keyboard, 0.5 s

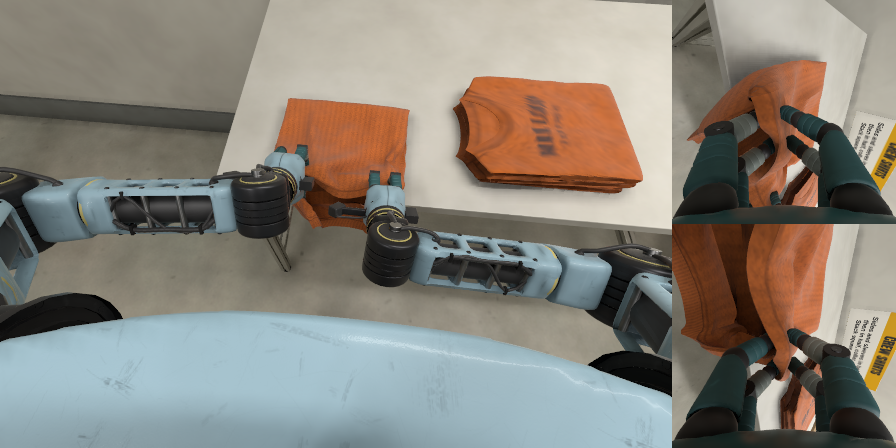R 88 518 308, 8 58 81, 6 -81 58, 1, tips 18 -7 133, 19 10 133, -19 10 133, -19 -7 133. L -78 491 337, 7 68 73, 8 -73 68, 1, tips 19 2 130, 19 -16 130, -19 -10 129, -19 8 129. Base. Head 6 66. Camera 1391, 0 91 41, 100 0 0

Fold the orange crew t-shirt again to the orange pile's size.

R> d5 r5 x1 L> a3 f10 s2 x1
